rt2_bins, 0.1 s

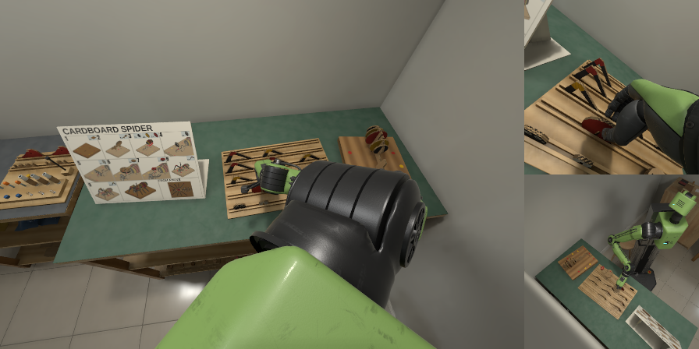R 321 -345 87, 0 0 -100, 75 -66 0, 20, tips 15 29 124, 24 64 125, 6 64 125, -10 40 66. Base. Head -52 58. Camera 93 -55 730, 33 -42 -85, -79 -62 0

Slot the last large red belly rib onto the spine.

0 128 128 128 128 128 128 216 128 131 128 128 124 128 128 124 128 128 128 128 128 128 128 128 128
